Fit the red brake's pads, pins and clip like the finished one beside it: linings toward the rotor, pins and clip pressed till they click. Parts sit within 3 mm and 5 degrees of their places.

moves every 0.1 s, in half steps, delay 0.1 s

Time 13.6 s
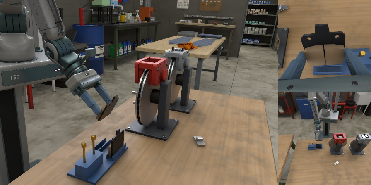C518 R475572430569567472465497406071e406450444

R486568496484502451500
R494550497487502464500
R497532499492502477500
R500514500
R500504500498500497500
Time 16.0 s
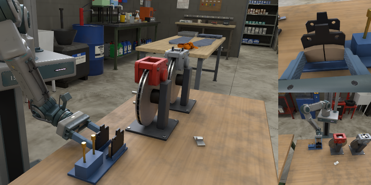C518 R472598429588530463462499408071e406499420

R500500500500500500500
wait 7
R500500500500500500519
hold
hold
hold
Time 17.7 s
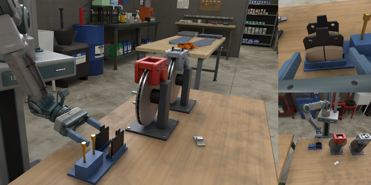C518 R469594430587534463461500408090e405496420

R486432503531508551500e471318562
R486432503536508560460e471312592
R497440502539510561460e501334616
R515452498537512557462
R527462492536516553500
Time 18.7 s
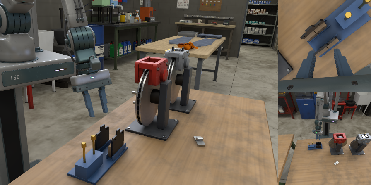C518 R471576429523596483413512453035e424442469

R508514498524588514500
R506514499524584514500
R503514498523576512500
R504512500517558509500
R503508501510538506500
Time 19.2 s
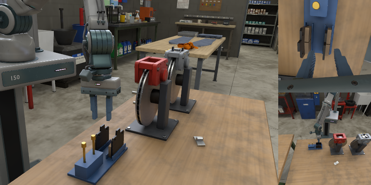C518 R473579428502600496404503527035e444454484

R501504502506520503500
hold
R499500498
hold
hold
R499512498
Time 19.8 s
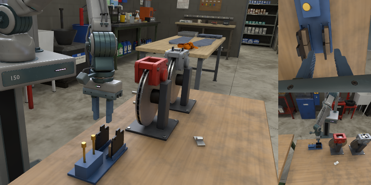C518 R474580429500600499408500539035e447458485

R499528498
R498536497
R500532496
R499520498
R500510500
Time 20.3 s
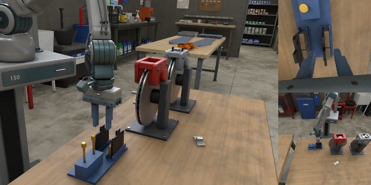C518 R474586428500600499408500539035e449461482

hold
hold
R500500500500500500465
hold
hold
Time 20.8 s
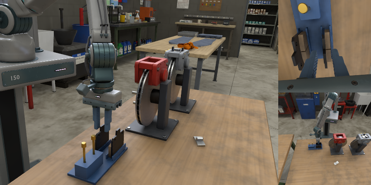C518 R474587428500600499408500539011e449462481

hold
hold
hold
R499482498
R500460500
R501424502
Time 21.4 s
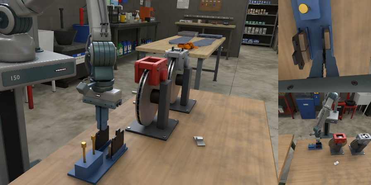C518 R474585428500600499408500539004e449462482

R502394503e473444542
R508374510e466438551
R514368517
R523368524
R529372532
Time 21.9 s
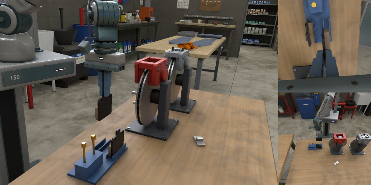C518 R476556431500600499408500539004e441447492

R538378543
R544384551
R551392559
R559400565
R567412575500498500500
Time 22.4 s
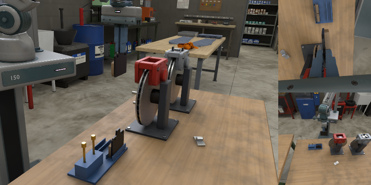C518 R487525444500600499408500539004e431436504

R574426583e505504538
R580448590
R583474596
R581504592502500499500
R572526584
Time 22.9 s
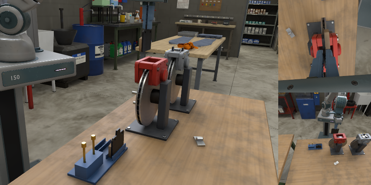C518 R508511467500600499408500538004e433438513

R552530560
R531524535
R512510514
hold
R500498500
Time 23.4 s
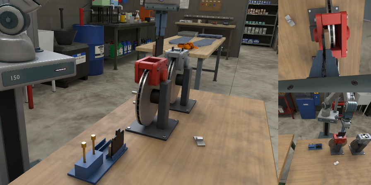C518 R518517478500600500408500539004e440444518

hold
R499500498
R496508497
R495518496
R498528497501500502500
R499532498
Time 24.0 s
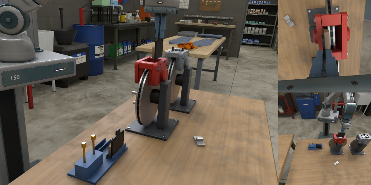C518 R517520478500600500408500539004e440445518

R501538497
R500540500
R500546500e514516508
R500548500
R500544500
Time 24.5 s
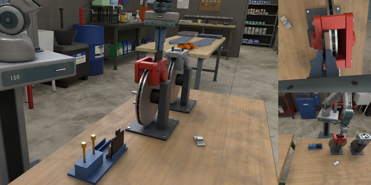C518 R518532477499600500408499539004e443448518

R499534498
R499522498
R498514501
hold
hold
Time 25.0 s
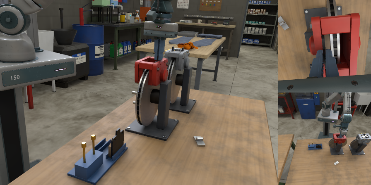C518 R518539477499600500408499539004e446451519

R500498500
hold
R499500498500500500531
hold
hold
hold
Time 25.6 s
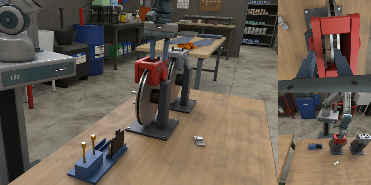C518 R518539477499600500408499539035e446451519

R500496500
R500482500
R497466495
R479460466
R459464431
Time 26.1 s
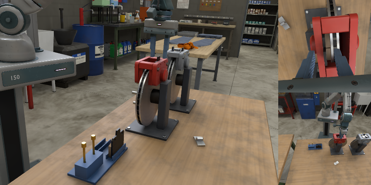C518 R518536477499600500408499538035e445450518

R445488402
R438516388
R439548390500500500500e505504451
R443568397
R447586408
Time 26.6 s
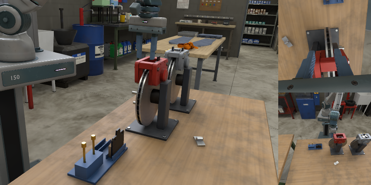C518 R504536453500600500408500539035e442446507

R451596417
R458606425
R462610432497500499500
R467610441
R469602449
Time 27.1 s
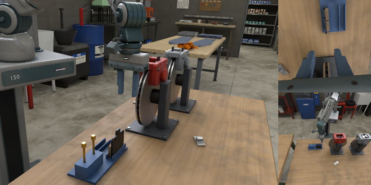C518 R492562431499600500408499538035e448456492

R479578462
R487550477
R495522491
hold
hold
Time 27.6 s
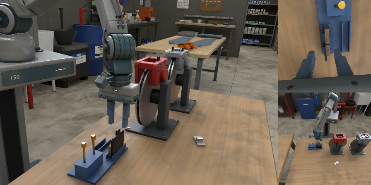C518 R486580423500600500408500538035e452466482

hold
R501512502
R501526502e510520501
R501532502
R501526502
R498516501
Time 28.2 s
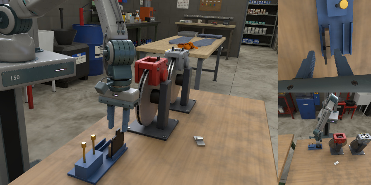C518 R487584423500600499408500538035e453469482

R498508501
R500502500
hold
R500500500500500500465
hold
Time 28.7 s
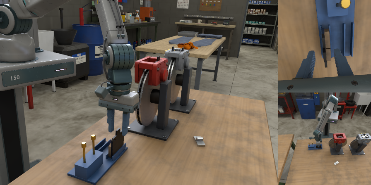C518 R487587423500600499408500538035e454470481

hold
hold
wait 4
R500482500
R500460500
R499424503500492500500
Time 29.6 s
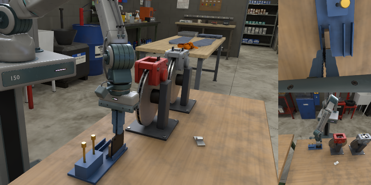C518 R487586423500600499408500538004e454469482

R499394510500480500500
R498380522500456500500
R497384531502430499500
R498396538502414499500
R497406543500408500500
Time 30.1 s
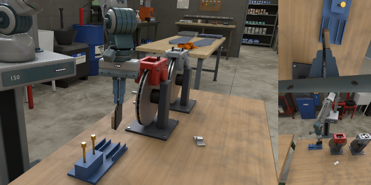C518 R486560427500600499400500508004e444452487

R496412550500406500500e447438527
R497414557500406500500
R496418559500406500500
R496422562500406500500
R498424563500406500500
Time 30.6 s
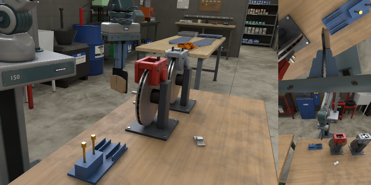C518 R486537441500600499429500430004e429436493

R500426566501406502500
R508432571503406501500
R517438575502406499500
R529448577500406500500
R539460579500408500500
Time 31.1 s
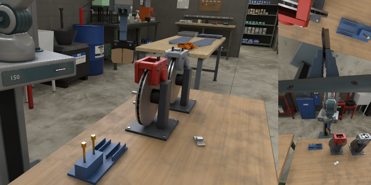C518 R487519459500600500507500400004e415427498

R554478575502408499500
R562494571502408499500
R563508559502416499500
R555516545500430500500e541524504
R541516528499450498500e532520505
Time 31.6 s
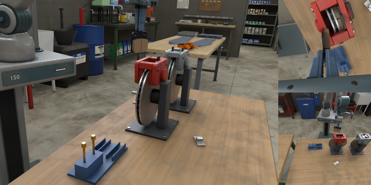C518 R501514478499600500579501438004e420429499

R526510518501468497500
R511502508502486499500
R502498499500496500500
hold
R498498501
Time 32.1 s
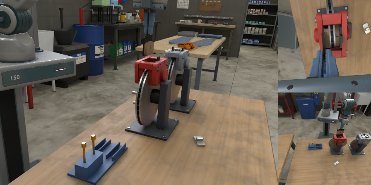C518 R507517482500600500592500461004e425432500

hold
hold
R500508500
R500520500
R501530502
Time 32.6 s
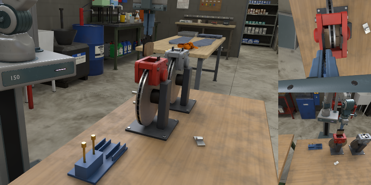C518 R507518482500600500592500461004e425432500

R500532500497500499500
R498536501
R497540502
R497546499
R499550498
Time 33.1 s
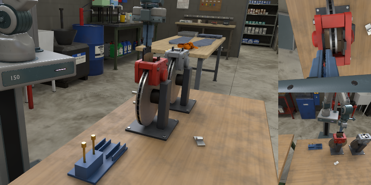C518 R507528483500600499592500461004e428434500

R500542500
R500534500
R500522500
R500512500
R498504501
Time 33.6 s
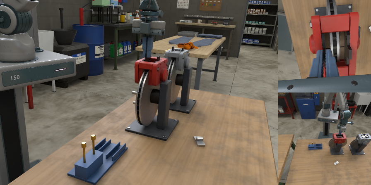C518 R507538482500600499592500461004e431437499

hold
hold
hold
R500500500500500500531
hold
hold
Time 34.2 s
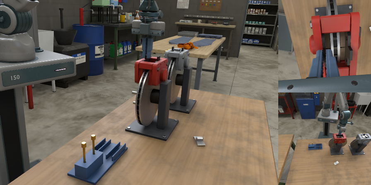C518 R507539482500600499592499461019e432437499

hold
R499490498
R499474498
R488462482498500501525
R470460450494498501500
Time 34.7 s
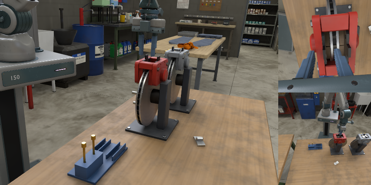C518 R507535482500600499592500461035e431437499

R452474414483492503500
R438500388470488503500
R435524379457484506500e484486511
R435538379451480507500e497494520
R437552384449478508500e513506523
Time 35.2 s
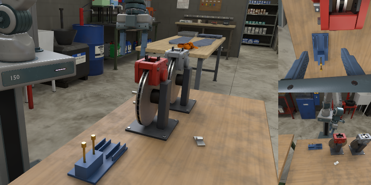C518 R493534457498597474596494471060e424432498

R442566388449480508500e535522531
R449580396448480506500
R455590406447478507500
R462580427455482505500
R475558452468486504500e591606601
